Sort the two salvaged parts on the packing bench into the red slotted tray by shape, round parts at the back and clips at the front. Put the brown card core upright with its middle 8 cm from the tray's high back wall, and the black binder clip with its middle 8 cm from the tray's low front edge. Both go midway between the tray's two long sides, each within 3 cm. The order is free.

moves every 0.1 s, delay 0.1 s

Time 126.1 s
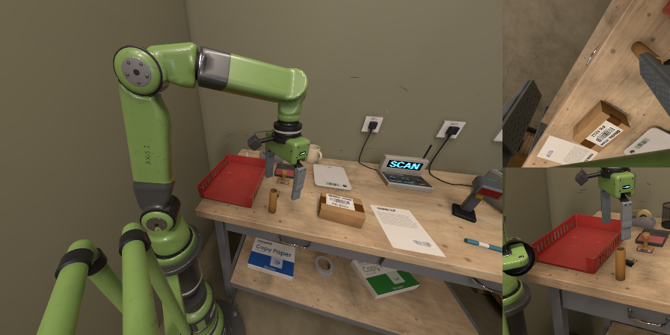C531 R519572345500600500451500587104

hold
R499505507501500499500
R499512518502500497460
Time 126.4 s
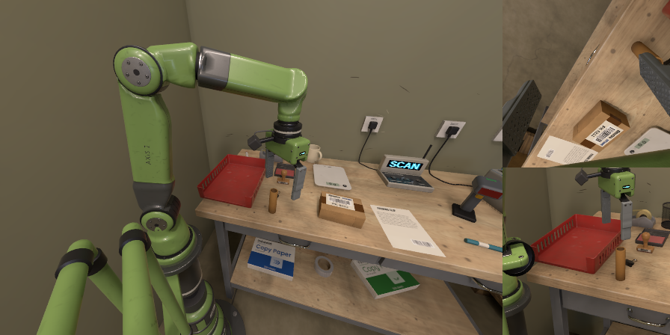C531 R519572345500600500451500587104

R498520530503500495460
R498526537504500493463
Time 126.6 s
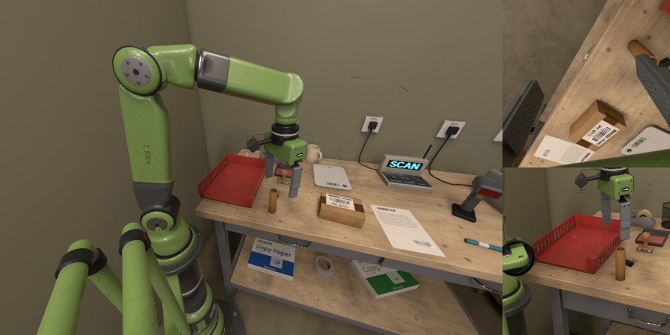C531 R519574349503600502451500587090

R497529540504500492500
R498531541505500492500
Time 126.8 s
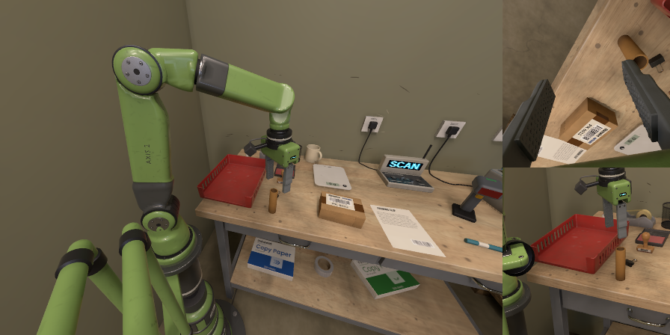C531 R518580356507600504451500587062

R498531541505500492500
R500533540505500492500
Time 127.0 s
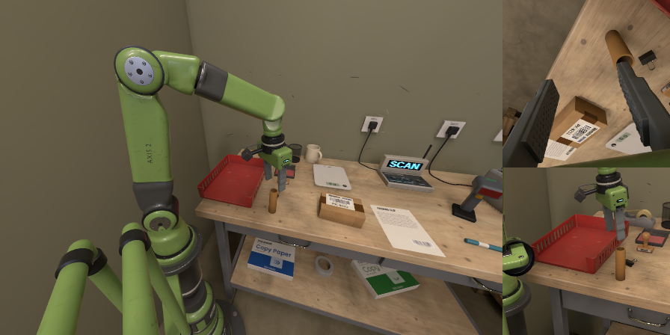C531 R518587366514599507451500587060

R501533535505500493500
R503531527504500494500
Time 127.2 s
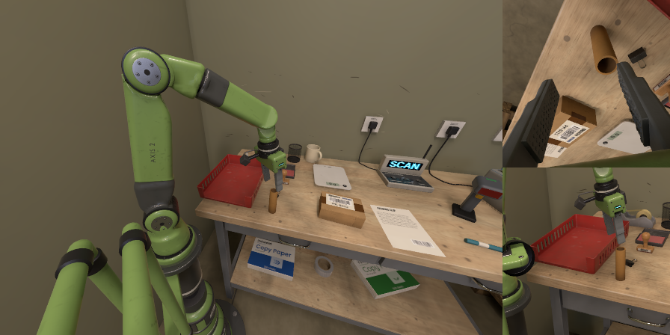C531 R518592372518598509451501587060

R502522516503500496500
R501511507
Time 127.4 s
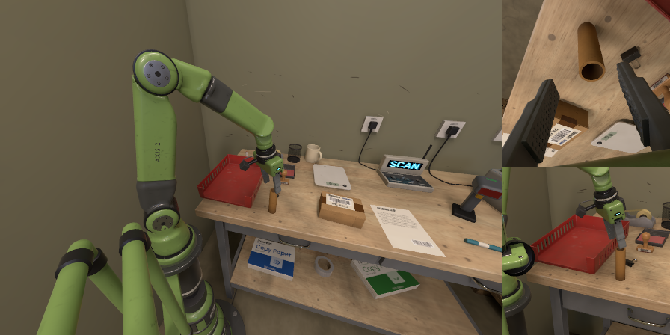C531 R518598377521597512451500587060

R500503501501500499500
hold
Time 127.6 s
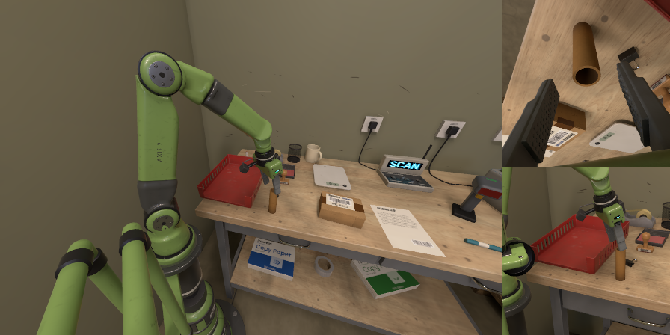C531 R519600377522597513451500587060

hold
R503512502
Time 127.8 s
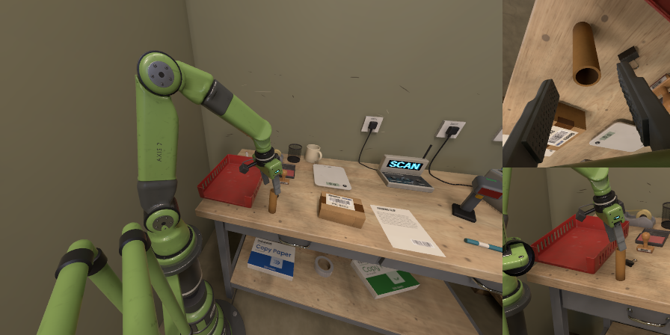C531 R518600377523597513451500587060

R506525504
R508535505
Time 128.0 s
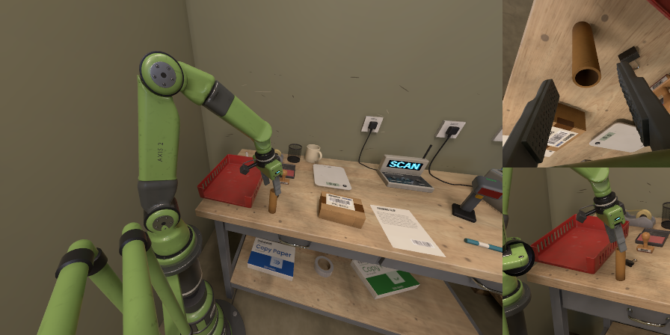C531 R519602378523597513451500587060

R508533504
R506527503
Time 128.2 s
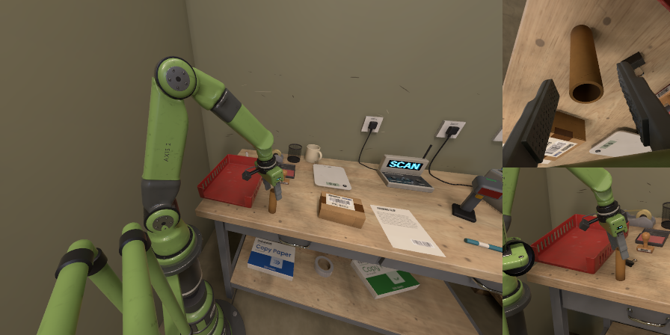C531 R521609379522597513451500587060

R504518502
R502509501
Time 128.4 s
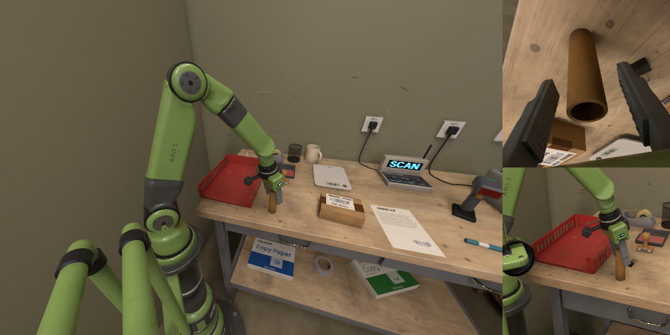C531 R522614379522597513451500587060

hold
hold
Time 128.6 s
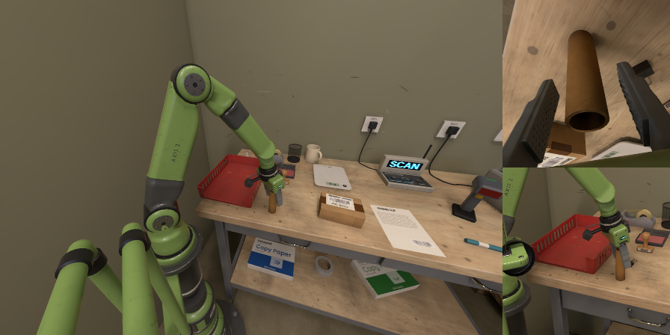C531 R522616380522597513451500587060

R500500500500500500465
hold
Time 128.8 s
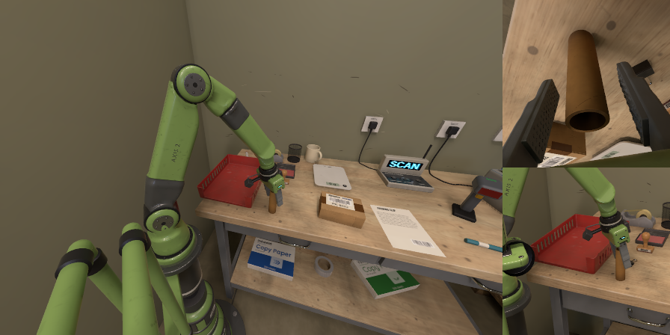C531 R522616379523597513451500587060

hold
hold
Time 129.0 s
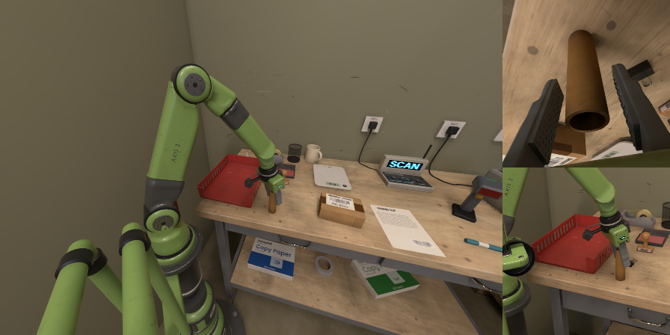C531 R522616379523597513451500587044

hold
hold
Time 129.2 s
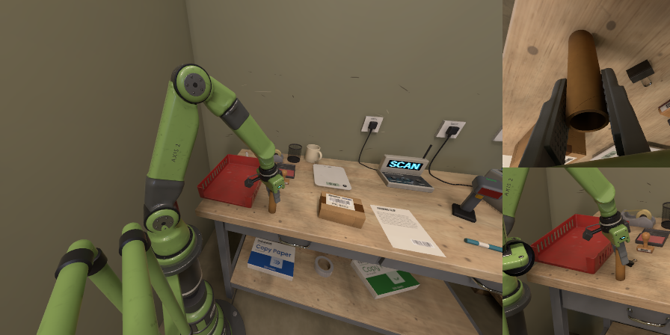C531 R522616379523597513451500587030

R500498500
R500488500500500500495
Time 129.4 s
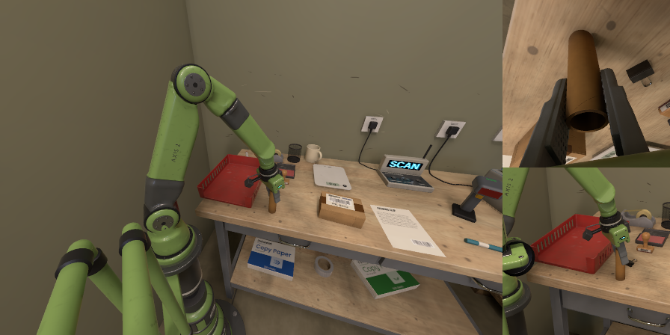C531 R522616379522597513451500587029

R500476500
R500469500
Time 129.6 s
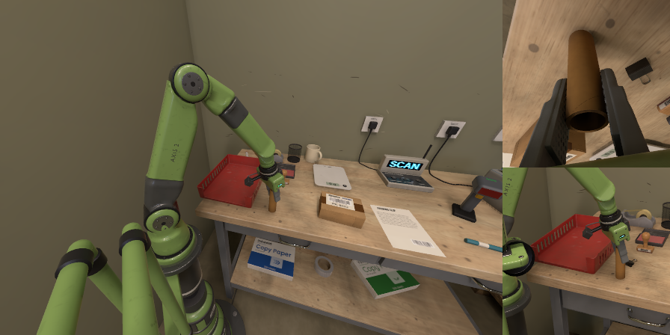C531 R522613379523597513451500587029

R500470500
R500480500
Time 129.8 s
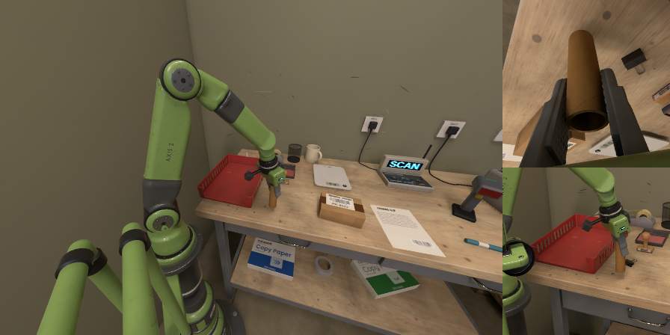C531 R522607379523597513451500587029

hold
hold
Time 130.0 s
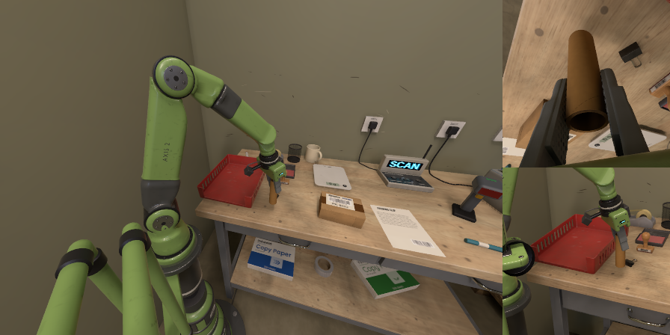C531 R522603379522597513451500587029

hold
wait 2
R497487506
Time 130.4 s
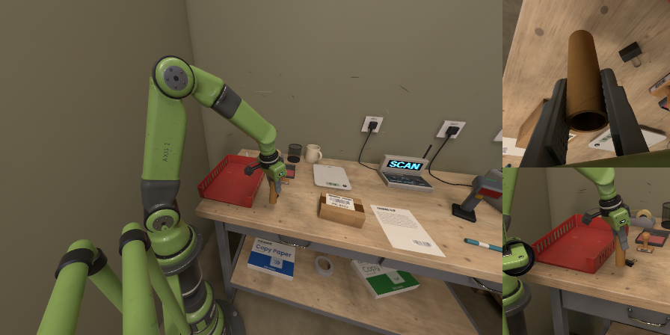C531 R522603379522597513451500587029

R493474515
R487470530
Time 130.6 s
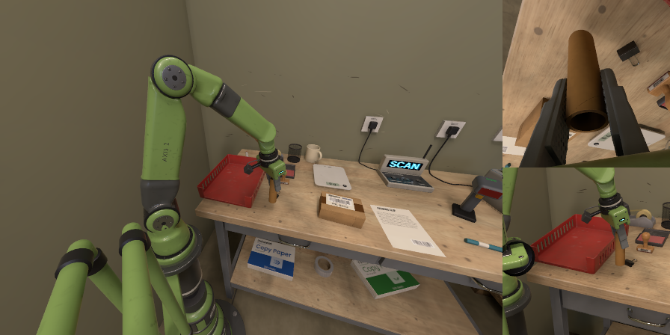C531 R522600381523597513451500587029

R481479542
R477489550
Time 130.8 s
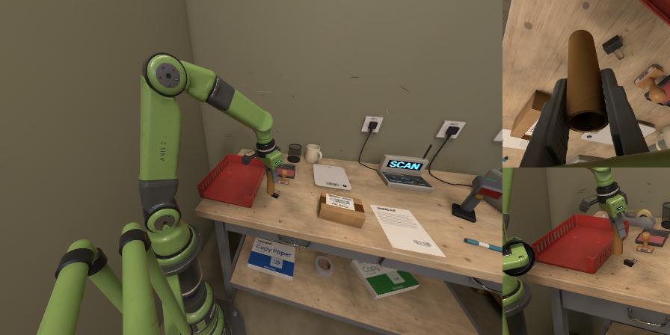C531 R519595387523597513451500587029

R476495552
R476499553
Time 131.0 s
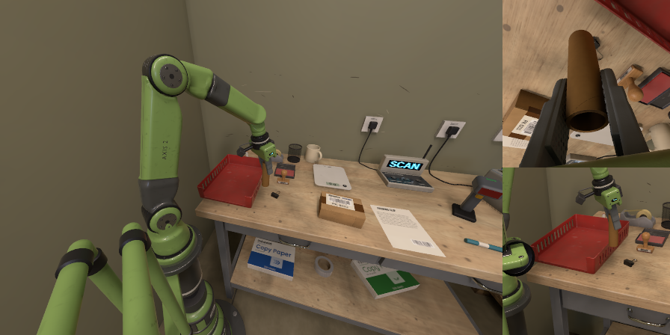C531 R514593397523597512451501587029

R476500553
R476500554
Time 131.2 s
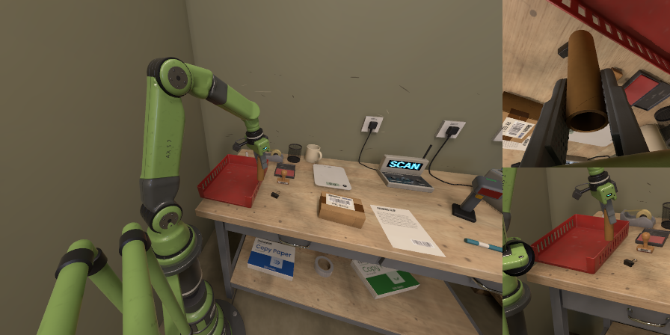C531 R510593407523597512451501587029

R476500554
R475501554
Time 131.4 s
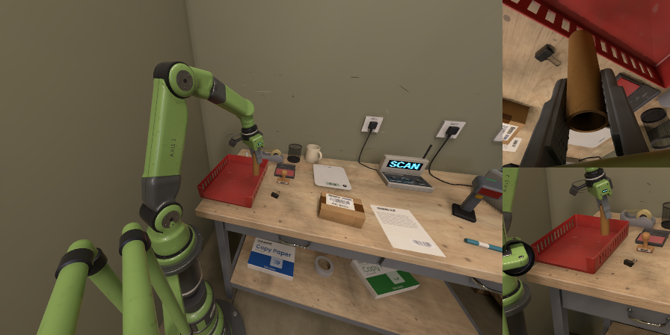C531 R505592418523597512451501587029

R476502554
R476506553
